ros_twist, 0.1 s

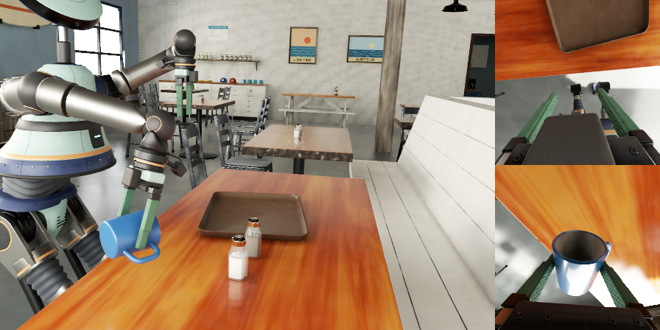R 496 -520 107, -18 -24 -95, 80 -59 0, 79. L 398 105 300, 0 0 -100, 0 -100 0, 80. Camera 882 -1326 439, -18 96 -20, 98 19 3

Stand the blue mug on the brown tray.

right_twist: {linear: {x: 0.041, y: 0.171, z: 0.011}, angular: {x: 0.53, y: -0.35, z: 0.04}}
right_gripper: {position: 0.069}
left_twist: {linear: {x: 0.000, y: 0.001, z: 0.000}, angular: {x: 0.00, y: 0.00, z: 0.00}}
left_gripper: {position: 0.080}
